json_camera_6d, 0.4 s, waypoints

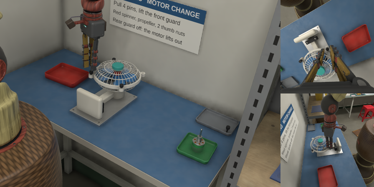R -179 -109 1267, -10 83 55, -55 -51 66, 22. Base. Camera 1565, 9 -84 -54
{"arm": {"position": [-0.179, -0.109, 1.267], "rotation": [-0.829, 0.236, -0.507, -0.550, -0.506, 0.664], "gripper": 0.022}, "base": [0.000, 0.000, 0.000]}

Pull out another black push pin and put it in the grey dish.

{"arm": {"position": [-0.181, -0.092, 1.278], "rotation": [-0.822, 0.242, -0.515, -0.560, -0.503, 0.658], "gripper": 0.022}, "base": [0.000, 0.000, 0.000]}
